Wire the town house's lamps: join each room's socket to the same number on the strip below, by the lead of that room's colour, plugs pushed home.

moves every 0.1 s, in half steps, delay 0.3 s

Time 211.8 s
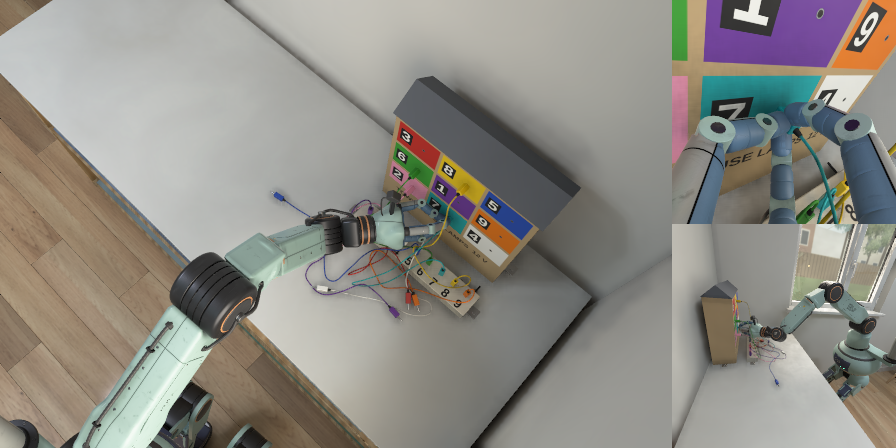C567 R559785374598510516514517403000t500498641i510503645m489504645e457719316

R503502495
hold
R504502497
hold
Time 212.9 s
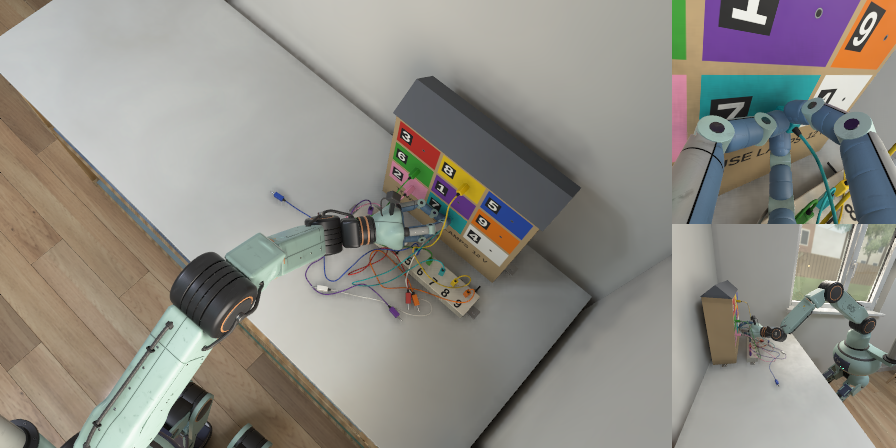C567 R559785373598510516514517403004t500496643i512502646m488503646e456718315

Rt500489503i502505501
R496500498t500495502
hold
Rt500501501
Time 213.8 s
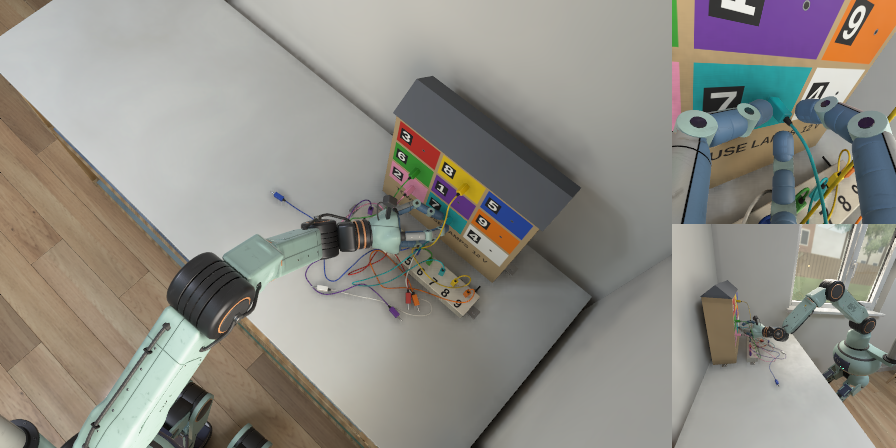C567 R557785371598510516514517403022t500481647i517509646m483509646e456716315

R445500467547544501500
R453502465548546502500
R461502462548546502500
R466504460548546502500
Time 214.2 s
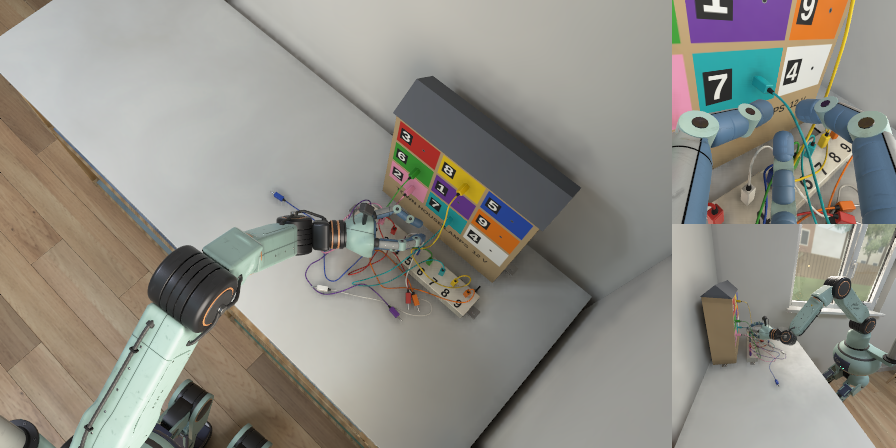C567 R543784365600509502499535406022t500481647i517509646m483509646e449713317

R468504461548546502500
R471504460550548503500
R473504460550548503500
R473506461548546502500
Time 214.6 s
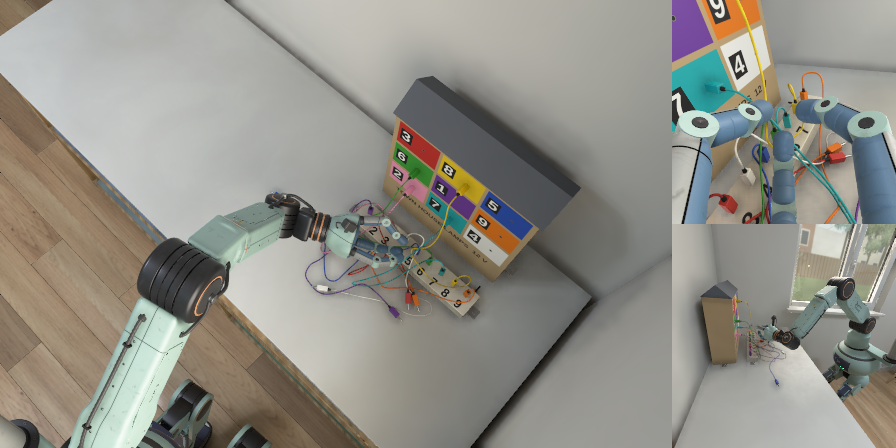C567 R534785356595515473470565430022t500481647i517509646m483509646e445713320

R472508463548546502500
R471512469548544502500
R476520494548544502500
R483532520548546502500
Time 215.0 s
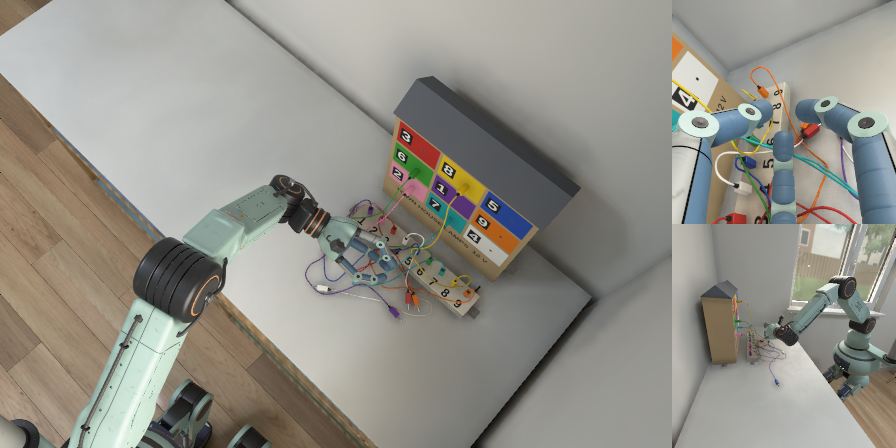C567 R527786347581531450452583473022t500481647i517509646m483509646e444711319

R502546523546544503500
R520554510544540502500
R527556491530528502500
R526550480517514502500
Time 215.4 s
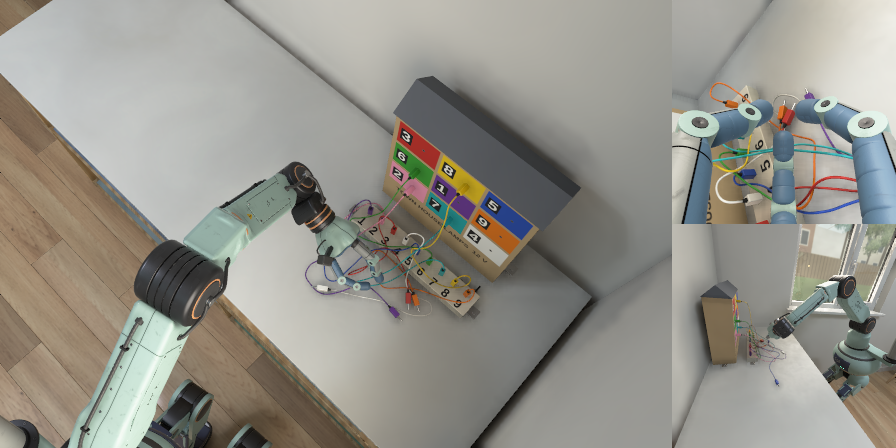C567 R521791345562552441450584522022t500481647i517509646m483509646e445712319

R514530485507506499500
R505510494503502499500
hold
hold
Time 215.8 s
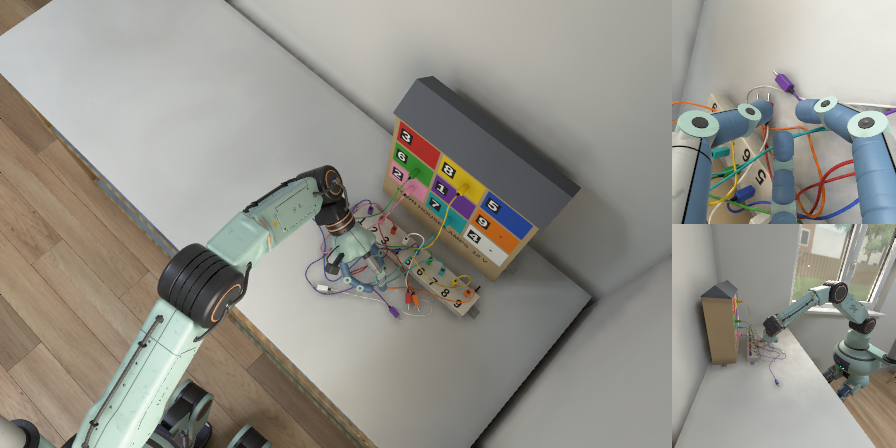C567 R526803345548566443457575550022t500481647i517509646m483509646e452718319

R522506471500504500500
R545512442500508500500
R553516431500510500500
R551518436500508500500
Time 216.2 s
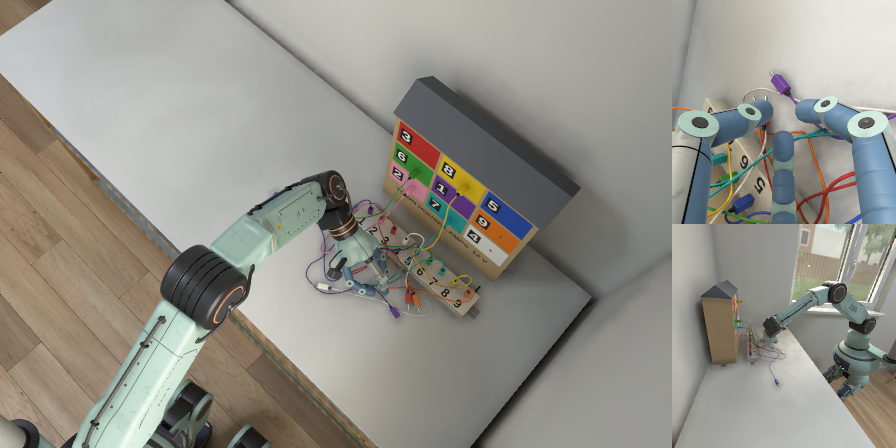C567 R526805344548567443458574552022t500481647i517509646m483509646e452718319

R534524455500506500500
R516530477
R504526493
R500516500
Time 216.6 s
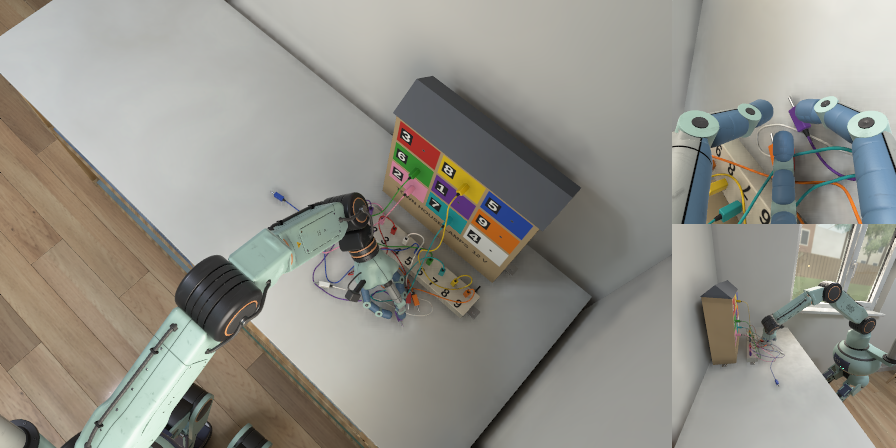C567 R537808330544567440461574554022t500481647i517509646m483509646e459719314

R495508509m500503501
R492506516m499505501
R489506521m499506502
R485504526i500501501m497508502
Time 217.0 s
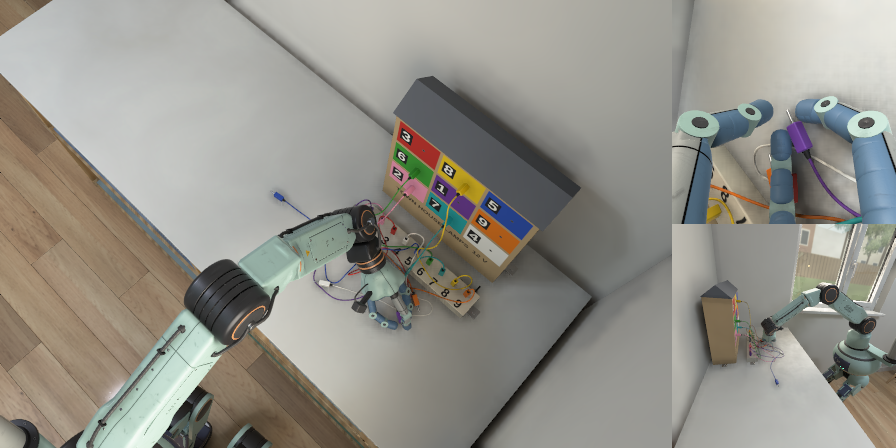C567 R539813327543567440462574555020t500481647i517509646m484506646e461722314

R482504527i500502501m497509502
R483504525i500503501m497507502
R489502517m497507502
Ri501504501m497508502
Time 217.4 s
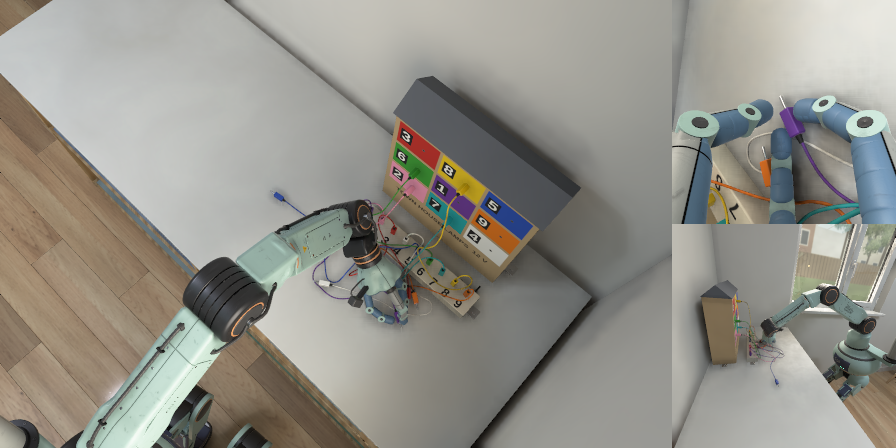C567 R537813331543567440462574555019t500481647i516508646m485507646e460723315

Ri501504501
Ri501504501m497509502
R498504504i502505501
hold
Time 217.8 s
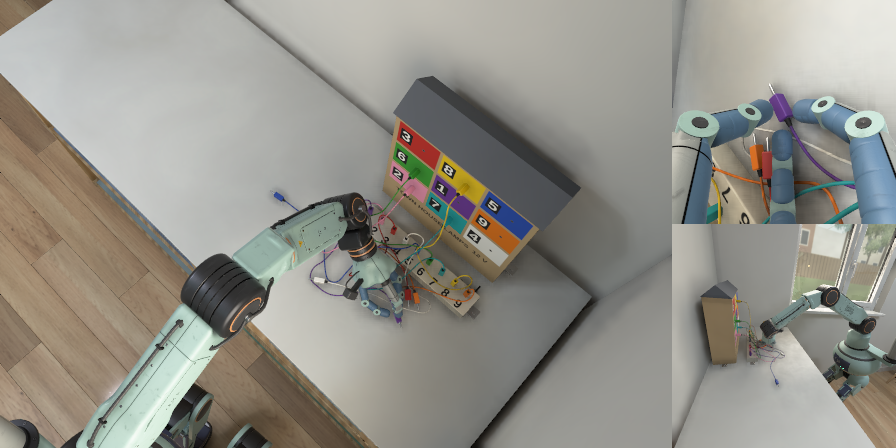C567 R534813334543567439462574555020t500481647i516508646m484507646e459724317

Ri502505502m497509502
Rm497510502
Ri502506502
Rm497510502
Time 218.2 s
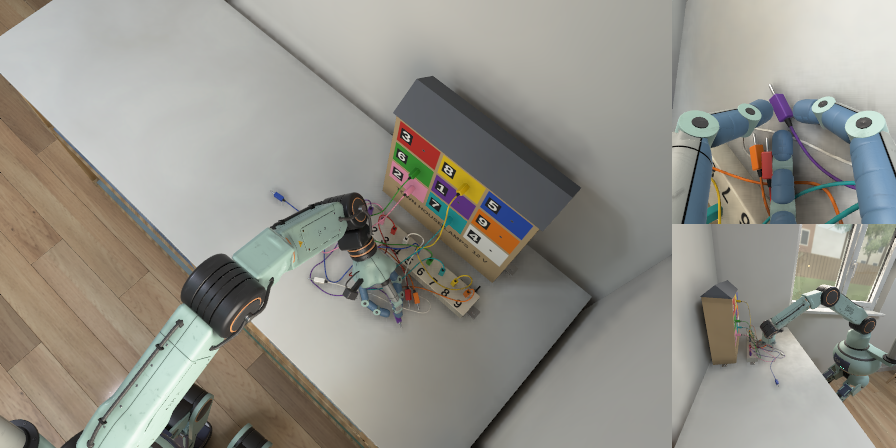C567 R534813334543567439462574555020t500481647i516508646m484508646e459724317

Rm497510502
Ri503506502
Ri503507502m497511503
hold
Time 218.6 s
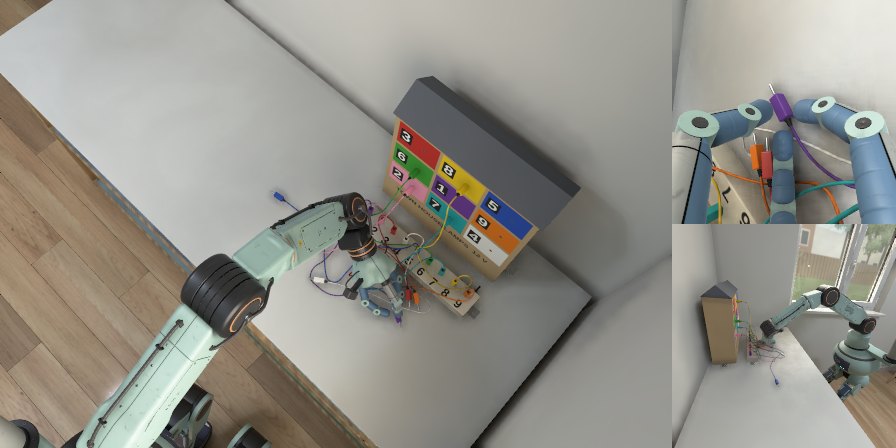C567 R534813334543567439462574555020t500481647i516508646m484508646e459724317

hold
hold
Ri503507502
Rm496511502
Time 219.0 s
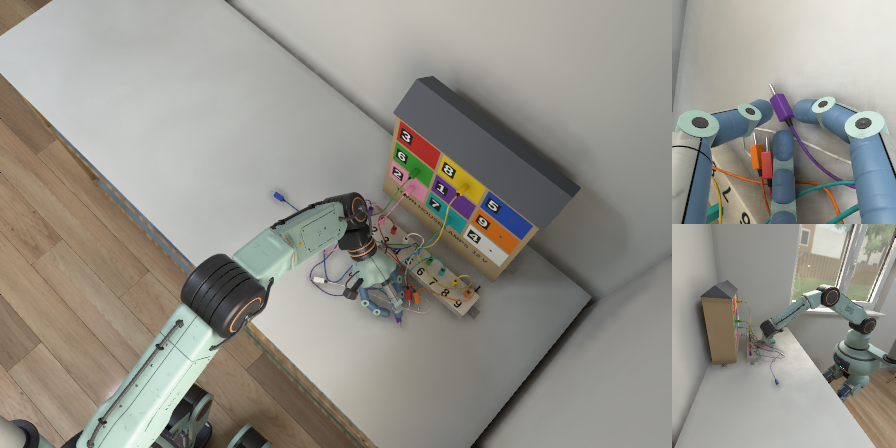C567 R534813334543567439462574555020t500481647i516508647m484509647e459724317

hold
Ri504508502
hold
Rm496512502
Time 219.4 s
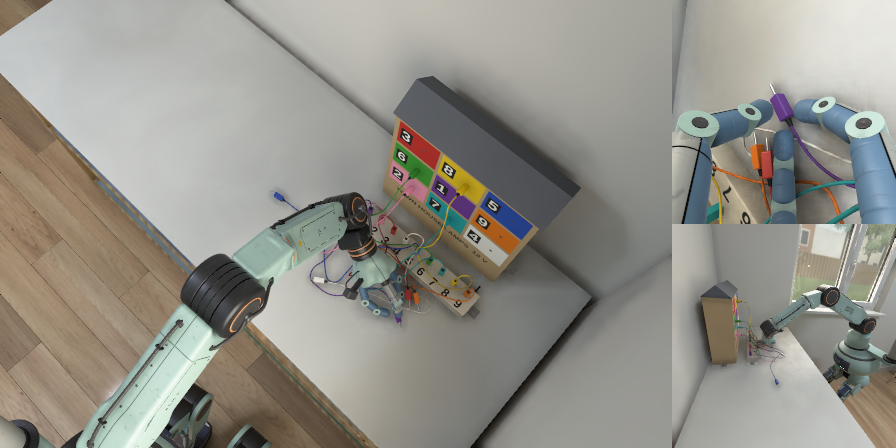C567 R534813334543567439462574555021t500481647i516509647m484509647e459724317

hold
hold
hold
hold
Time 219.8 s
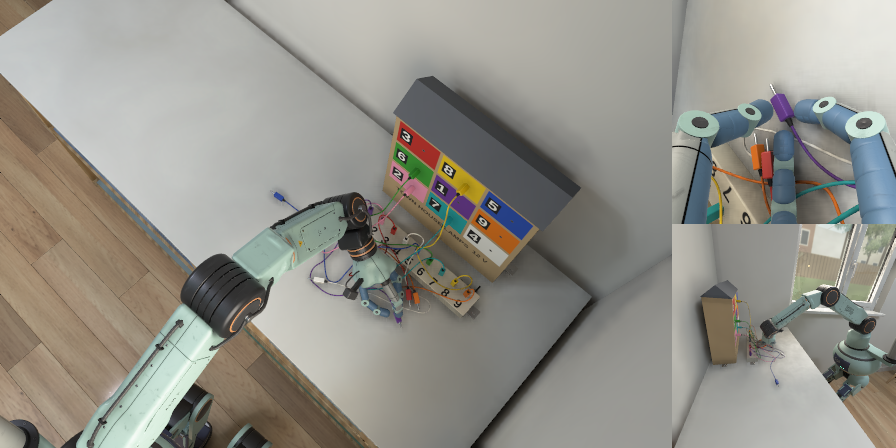C567 R535813334543567439462574555021t500481647i516509647m484509646e459724317

hold
hold
hold
R502502496499510502500i505508502m495511503
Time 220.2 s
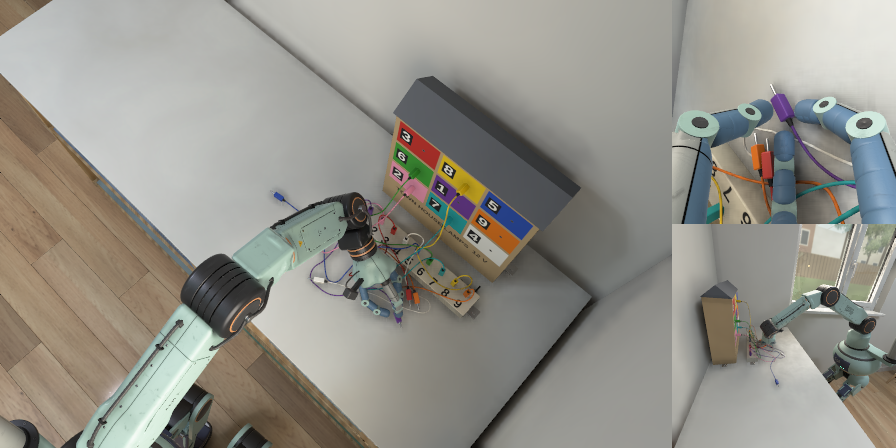C567 R535813334543567439462574555021t500481647i516509647m484510646e459724317

R507500490499520502500
R512506486499522502500
R514512482499520502500i503504501m495507502
R510512485500512500500i502503501
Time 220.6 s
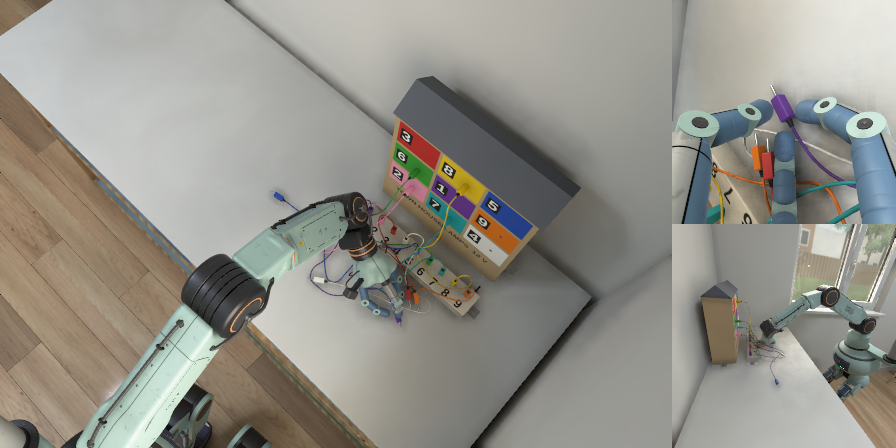C567 R535812334541567438464575556023t500481647i516511647m484512647e460725317

Ri502502501m495506503
Rm494505503
Ri501502501
R503510495497502501500i501501501m494504504
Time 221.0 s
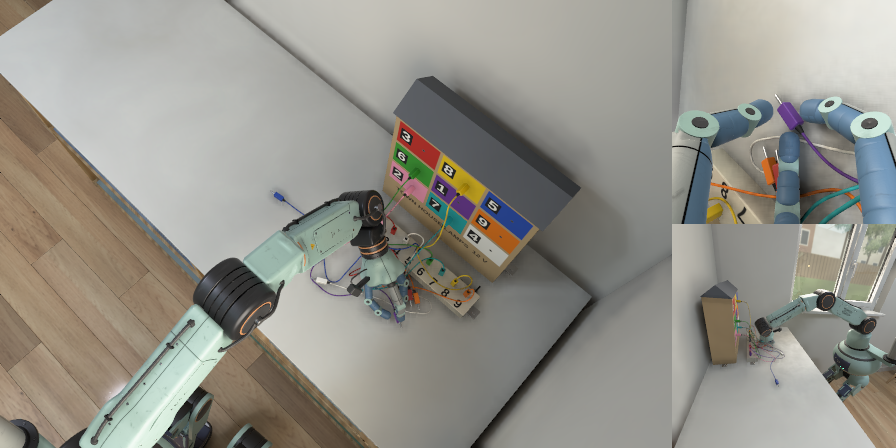C567 R536812332533567434471574561025t500481647i518512647m485514646e463730317

R503504495497510501500m493503504
R503498495499516502500i500501501m493503504
R502502496499512502500i500499500m492501503
R501508498i498497499m493500503
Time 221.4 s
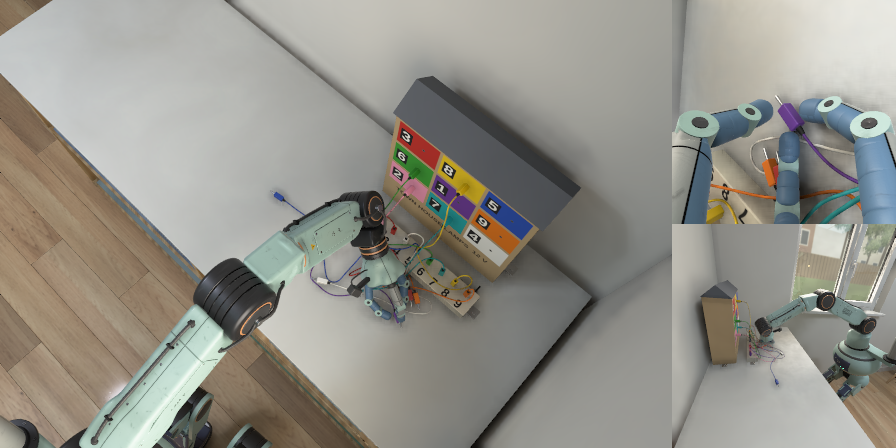C567 R536812332533567433472574561024t500481647i518512647m485514646e463730317

R500510500m494500502
R501510498m495501502
Rm495502502
R502508496
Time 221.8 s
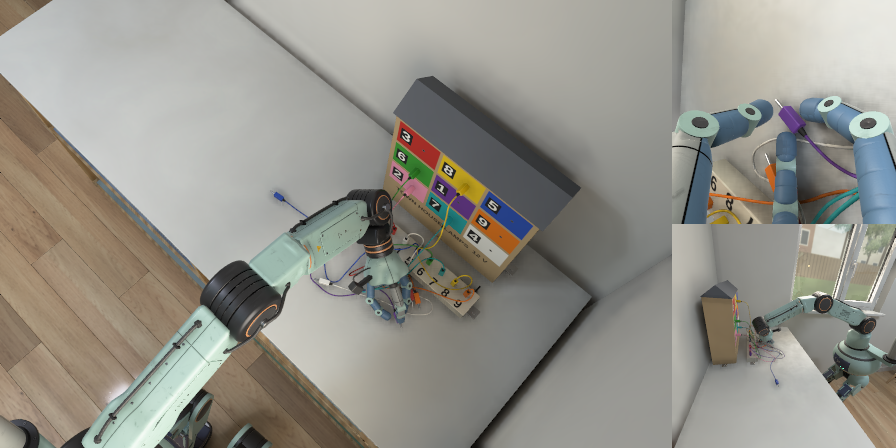C567 R536812331527567431476574563025t500481647i518512647m483512648e465734317

Ri499500500m496503502
hold
Rt500505500i495498500m504499501
R502510496m506498500
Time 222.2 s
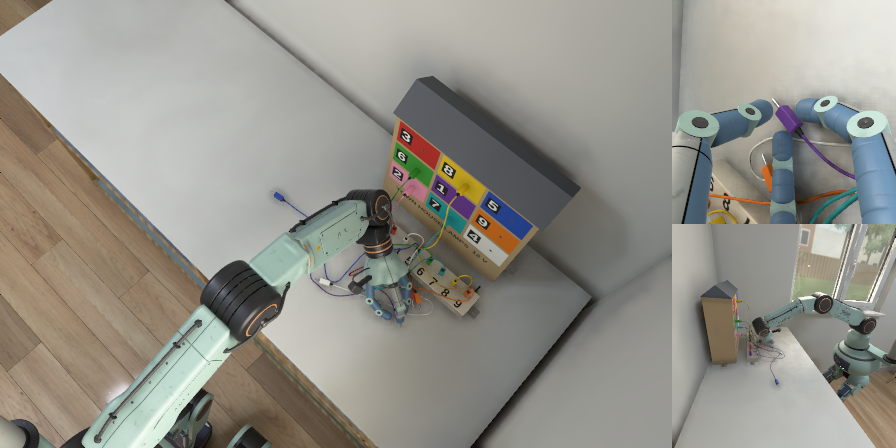C567 R536813332527567431476574563022t500481647i517509647m482509647e465734317

R502512496t500505500i495498500m507498499
R501510498t500505500i495499500m508499499
Rt500505500i496500501m507500500
Rt500505500i500503501m502503500
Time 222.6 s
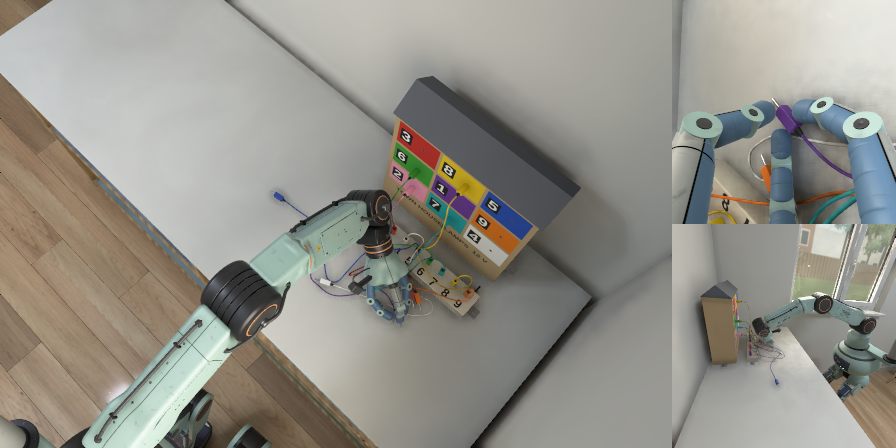C567 R536813332527567431476574563015t500485647i514507646m484506647e465735318

Rt500505499
R500496500t500502500i498502500m504503499
R496482507t500506496i490497495m513498495
R488460528t500512493i481491489m520492489
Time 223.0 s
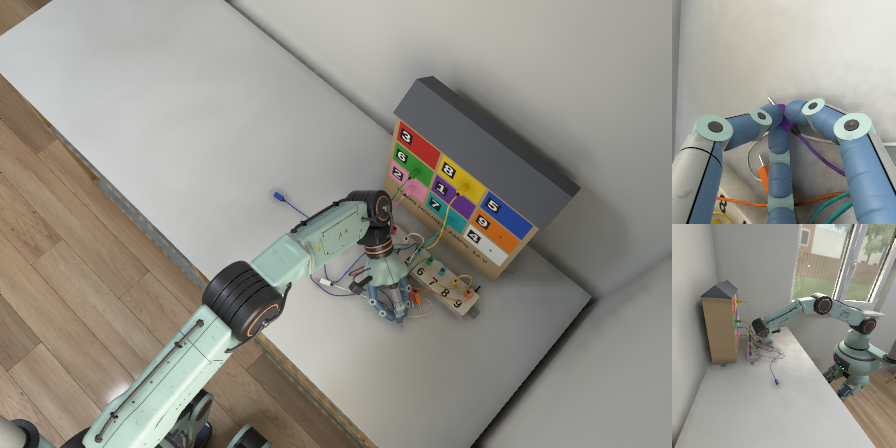C567 R536814332527567431476574563007t500490647i511503647m488502647e465735318

R483448543t500515490i476488484m525488484
R486466531
R495488511
hold
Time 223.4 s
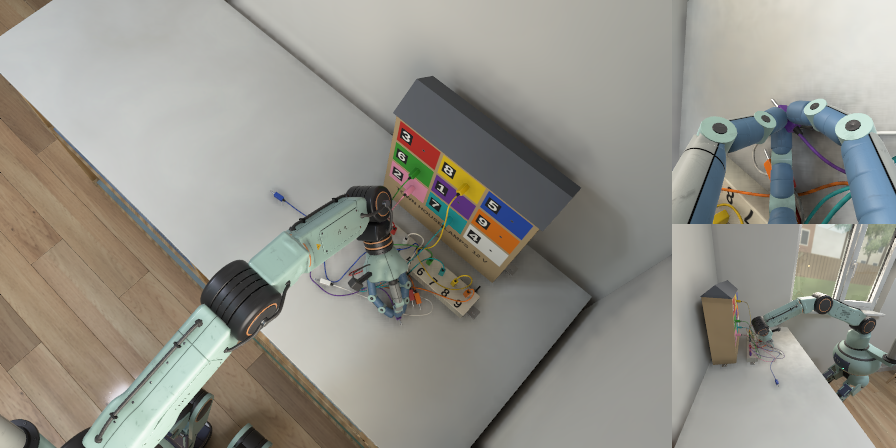C567 R536810334527567431476574563003t500495645i512504647m489503647e464734318

Rt500511494
hold
hold
hold
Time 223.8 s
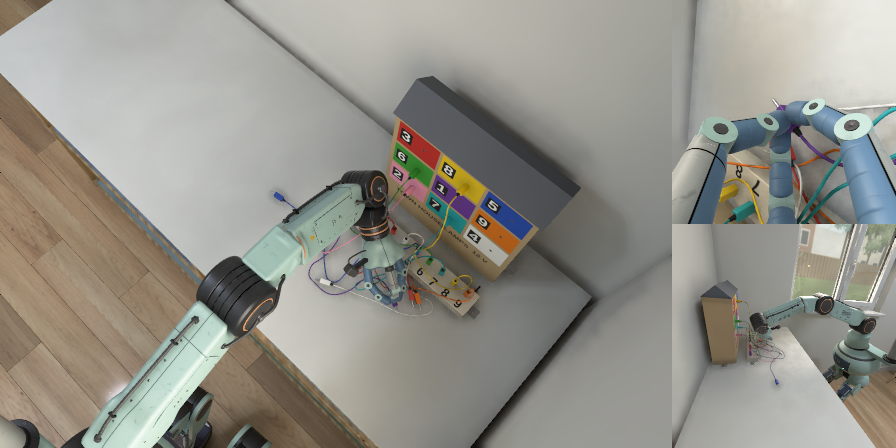C567 R534805338527567431476574563000t500497643i511503646m490502646e462735320

R492472516496496500500
R480444530491490500500
R463432524479474503500
R453432508469460504500
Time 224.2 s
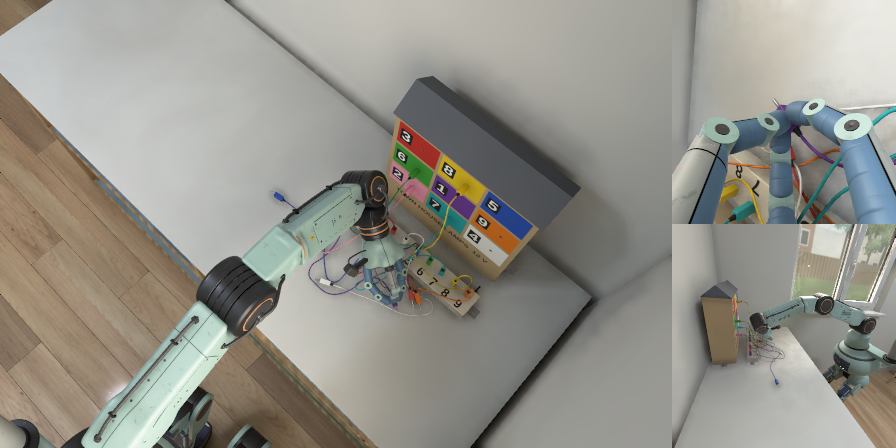C567 R534805338527567431476574562000t500497644i511504646m490502646e462735320

R449436494464456504500
R451444486462454505500
R455448484459452506500
R462448487459452506500
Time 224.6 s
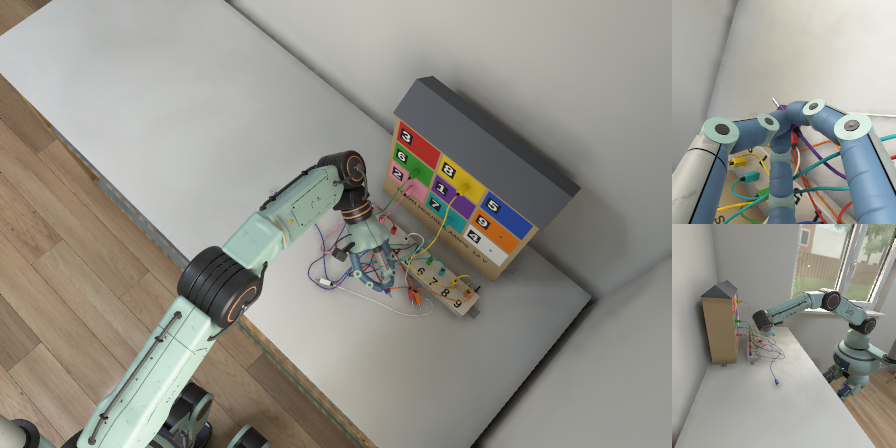C567 R527791342539557428464582545000t500497644i511504646m490502646e454725321

R477448497459452506500
R495448509459450506500
R516458522459450506500
R532472530460452504500
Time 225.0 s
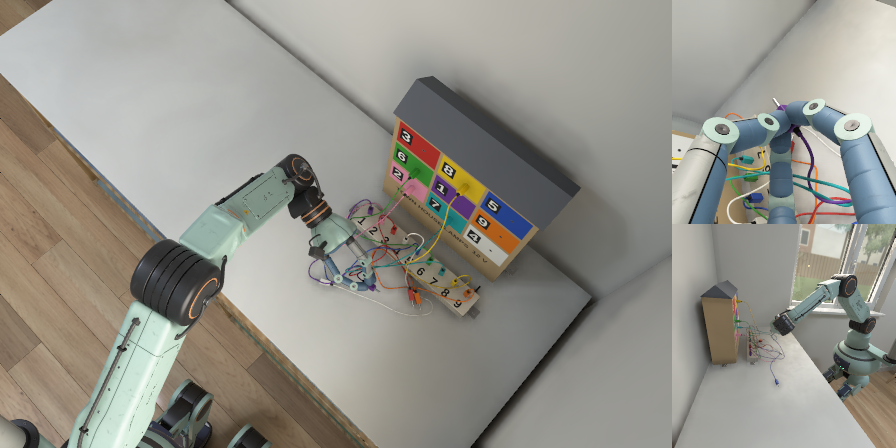C567 R518778340564538433451587503000t500497644i511504646m490502646e443708317

R543482535458450503500
R547486535458448503500
R549488536459448506500
R553490538459450506500
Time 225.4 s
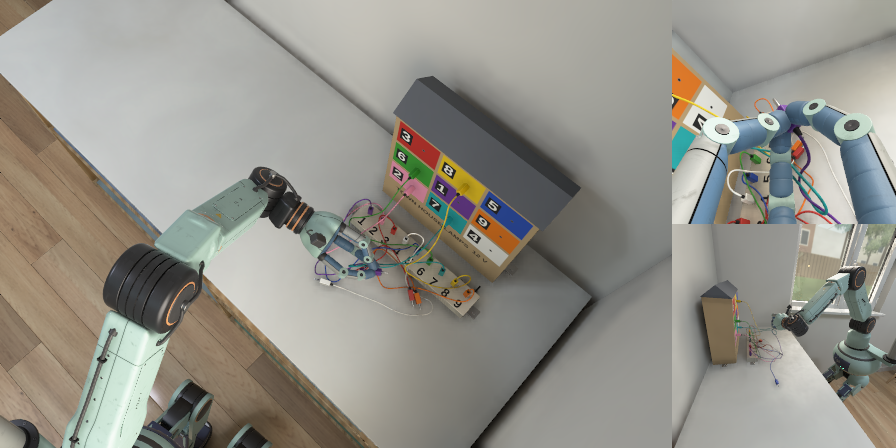C567 R521769344585523452455579458000t500497644i511504646m490502646e438700313

R557494538462450505500
R561494540462450505500
R569496544462450505500
R573498546464454504500
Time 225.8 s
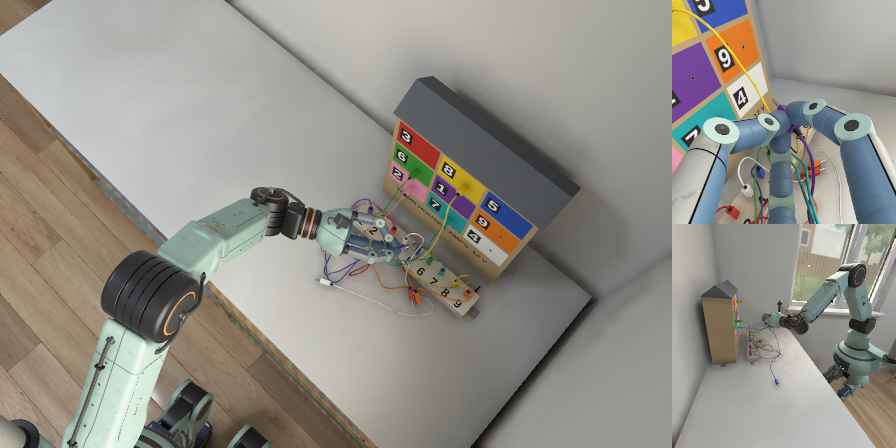C567 R532766354597516482476558422000t500497644i511504646m490502646e439697309

R569502542476470503500
R557502534489484504500
R537502521497492501500
hold
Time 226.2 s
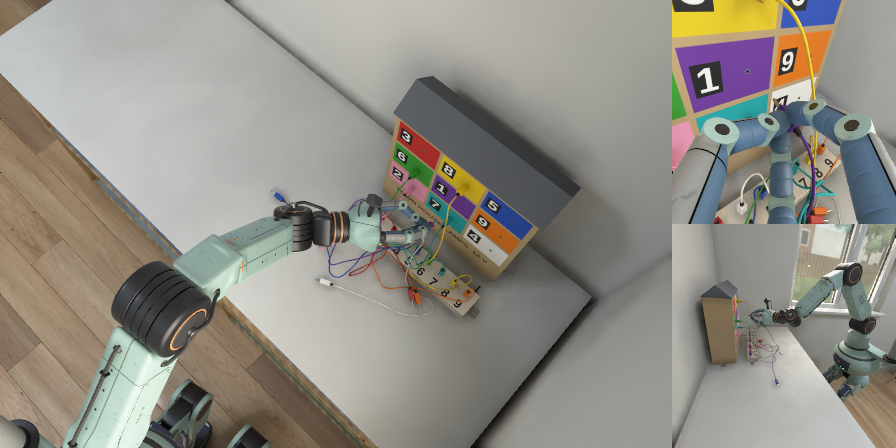C567 R547765364597519512506532405000t500497644i511504646m490502646e444697304

hold
R500498500
hold
hold
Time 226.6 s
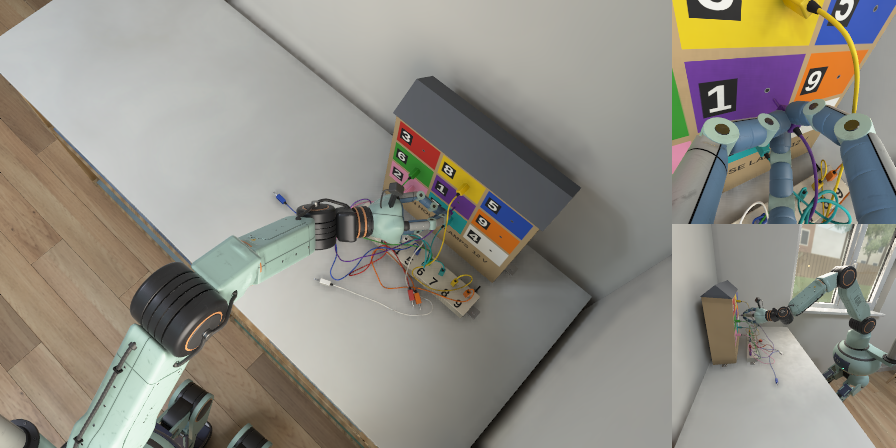C567 R554766369596521519513527404000t500497644i511504646m490502646e448700305

R503498504500498500500
R506496510500496500500
R509498509
R508502506
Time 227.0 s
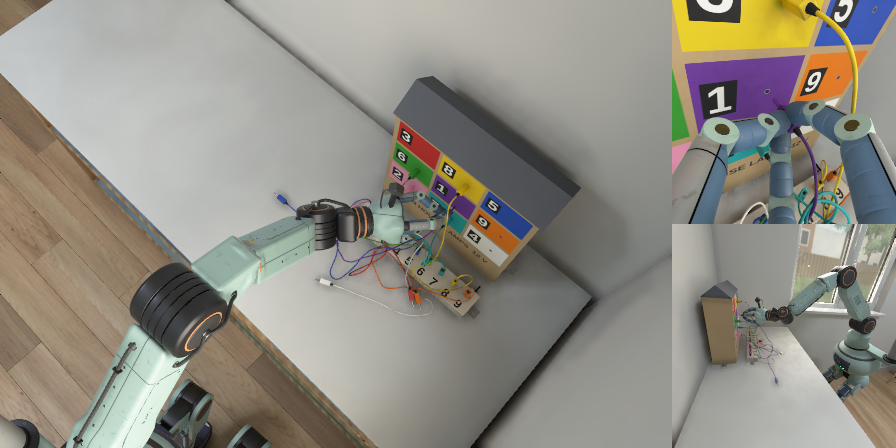C567 R555766369596520519513527405000t500497644i511504646m490502646e448700305

R510502507
R510502512
R509500509
hold
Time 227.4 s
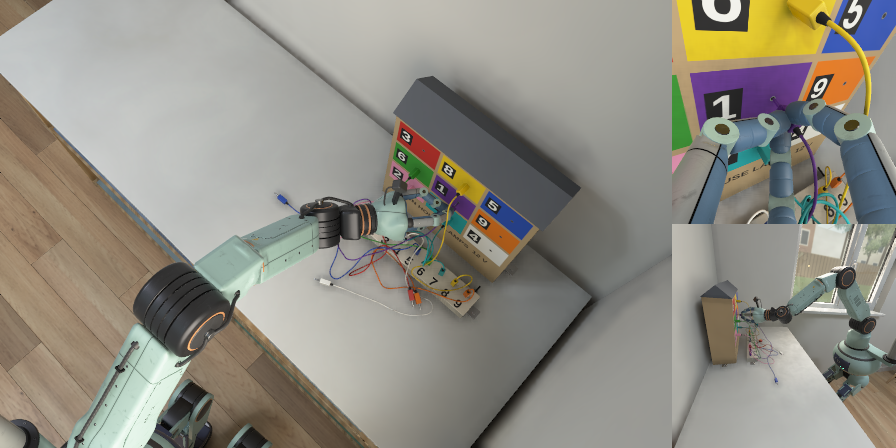C567 R556766371596520520514527405000t500497644i511504646m490502646e449701305

R504500505
hold
hold
R510500507
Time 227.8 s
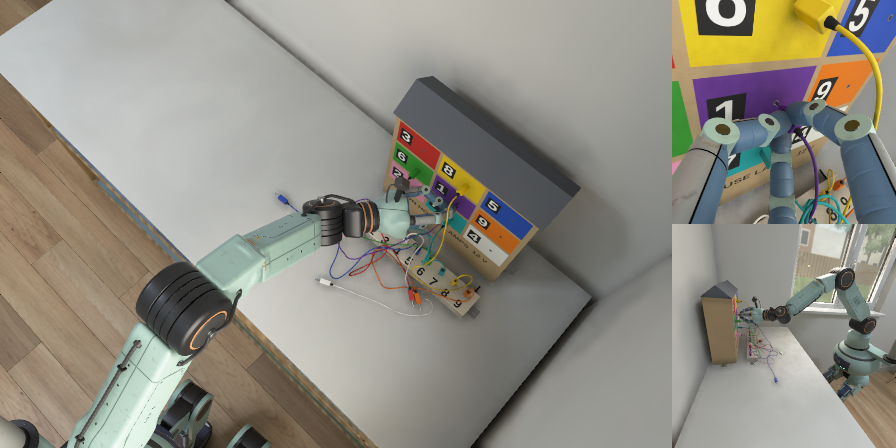C567 R557766372596521520514527405000t500498643i511504646m490503646e450702306

R514500512
R518502514
R520502514
R520502513
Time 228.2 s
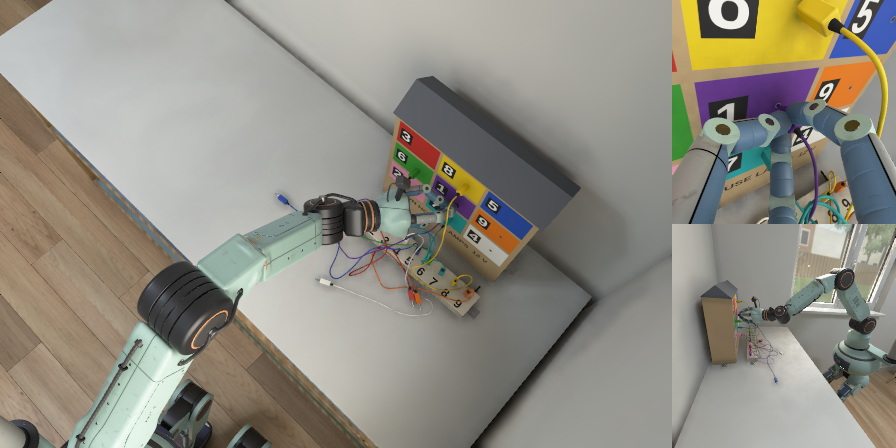C567 R558766373596521520514527405000t500498643i511504646m490503647e450703307

hold
R507504499
R499504493
R497502492
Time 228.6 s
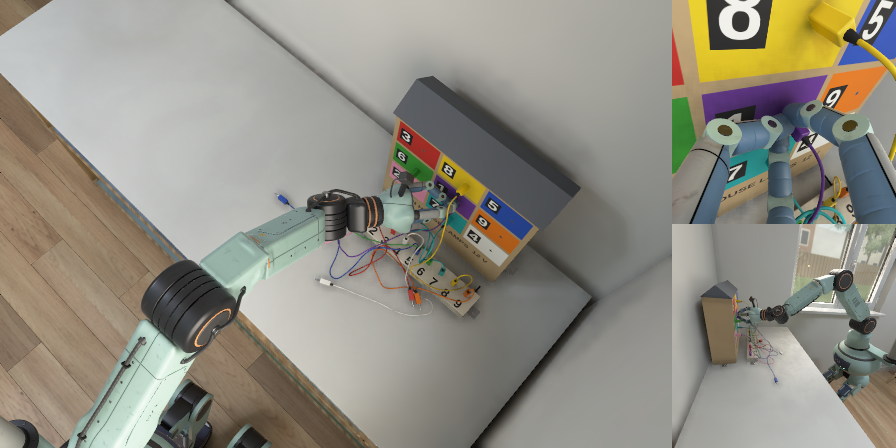C567 R559765375596521520514527405000t500501642i509501645m490500646e451704308

Rt500507495
Rt500496502i494501498m508501497
Rt500497502i492501497m509500496
Ri492499497m509499496
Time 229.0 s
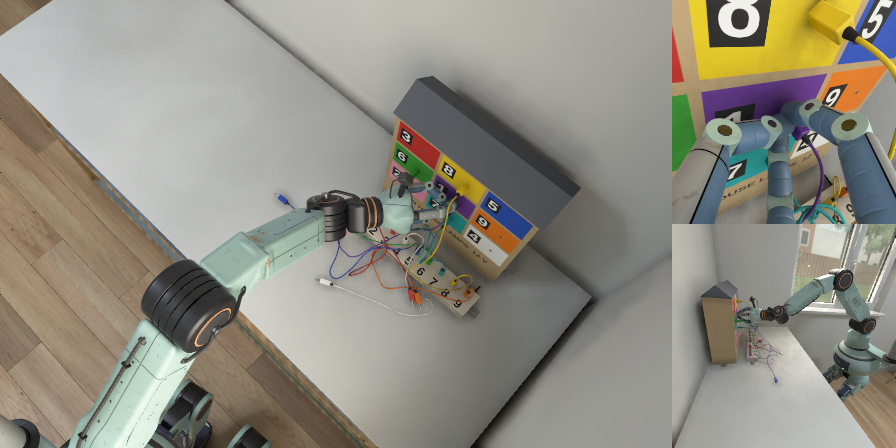C567 R559765375596520521515527405000t500501642i510501645m490500646e451704307

R502502496t500495502i495501497m506501497
R500502496t500487503i501505499m499505499
R499502493t500482504i506507500m494507500
R496502491i507508502m494507501
R489500490i506508502m495507501
R488498489i502504501m498505501
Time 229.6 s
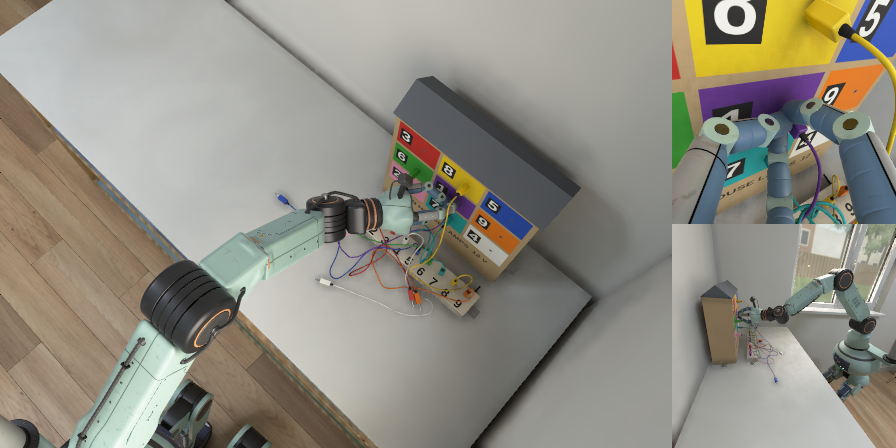C567 R559766374596520521515527405001t500497643i510501645m488500646e451703307

R492498494i500501500
hold
R498502499
hold
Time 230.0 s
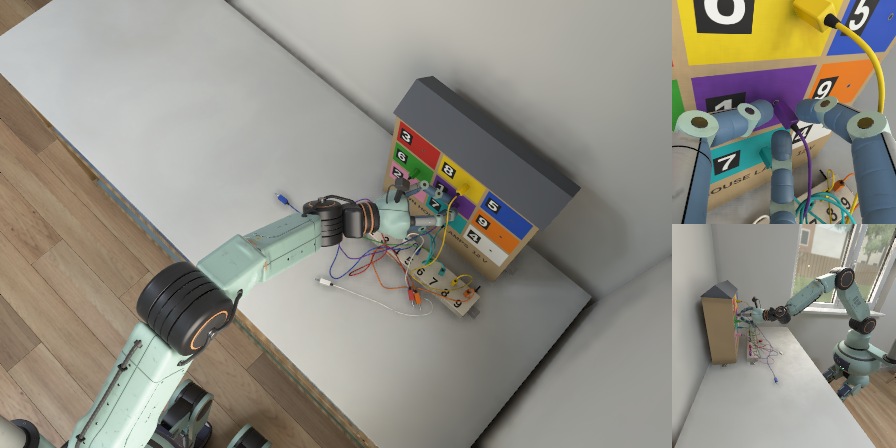C567 R557766372596520521515527405022t500481646i517510647m483508647e450702306

R500500500
hold
R500500496504488497500
R498502490508474493500
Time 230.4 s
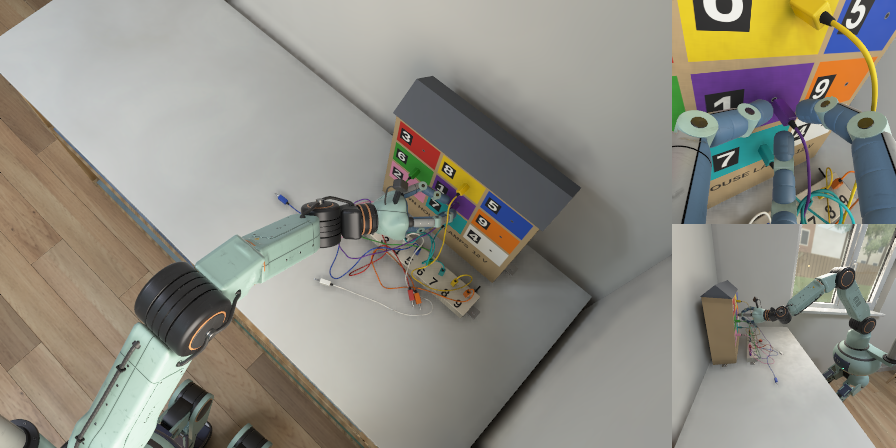C567 R556766371596520520515527405022t500481646i517510647m483510647e449701306

R497502485511466492500
R496502487511466492500
R497504492507476495500
hold
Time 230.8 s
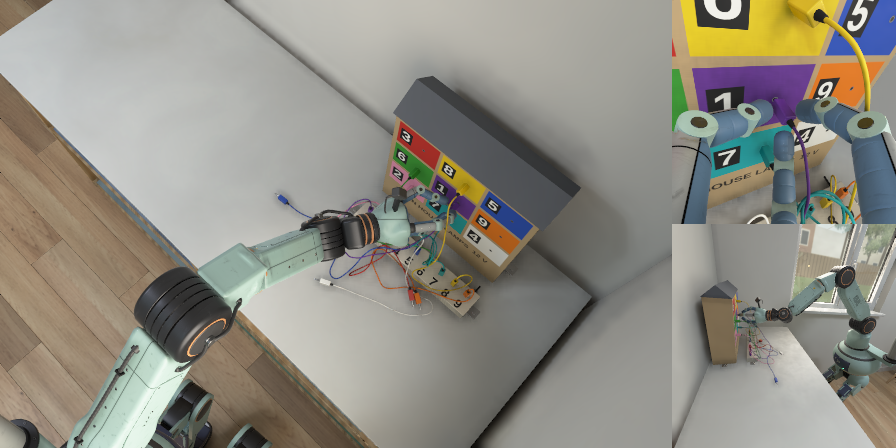C567 R556766370593516533527530409022t500481647i517510647m483510647e450700303

hold
hold
hold
hold
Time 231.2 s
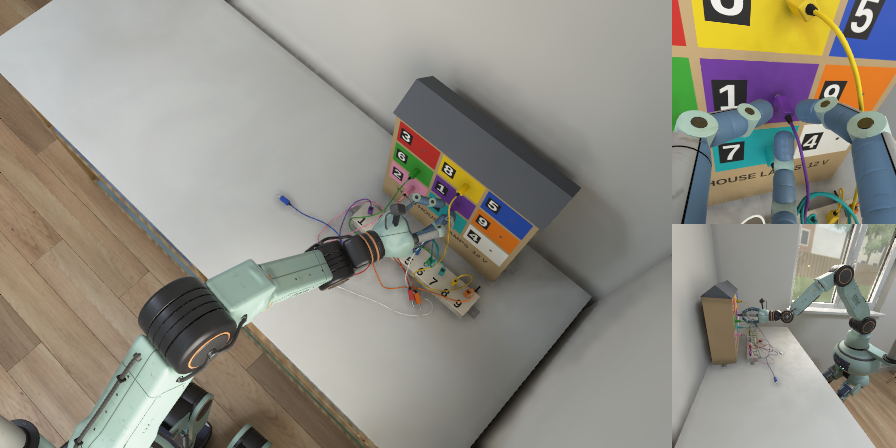C567 R556766369588512546540533415022t500481647i517510647m483510647e452698299

Rt500503500i497498500m504498500
R501500498t500505500i496497500m505497500
Ri496497500
Rt500505500i496497500m505497500
Rt500505500i495498500m505497500
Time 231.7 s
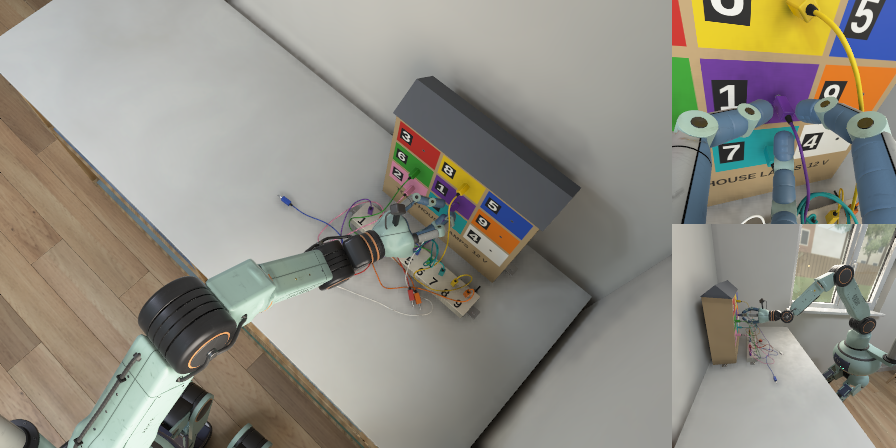C567 R556766369588512546540533415021t500482647i516509647m484509647e452698299

Rt500505500i495498500m505497500
Rt500505500i495498500m506497499
R499498502t500505500i495497500m506497499
R503496508t500505500i499499499m501499499
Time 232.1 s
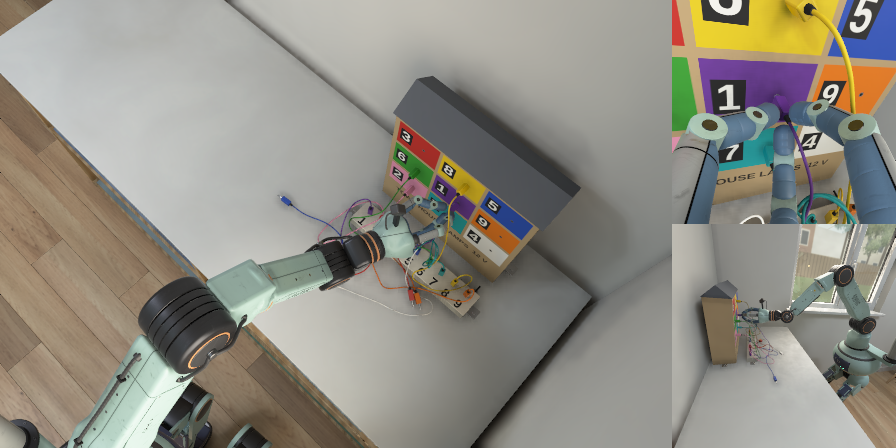C567 R556766369588512546540533415009t500488647i511506647m490506647e452698299

R508498515t500505500
R513500518t500506500i500499499
R517500520t500504498i493495497m507495497
R518498518t500505497i490493495m509492496
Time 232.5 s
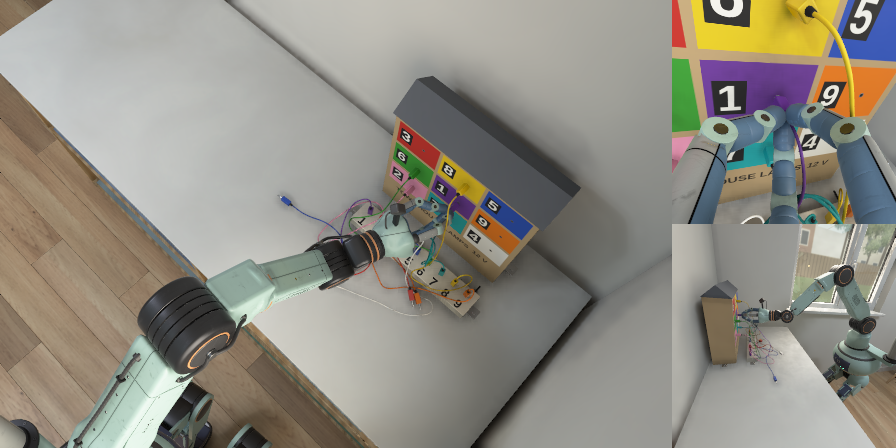C567 R556766369588512546540533415002t500493647i508506648m492505648e452698299

R517502515t500505496
Ri489493495
hold
hold
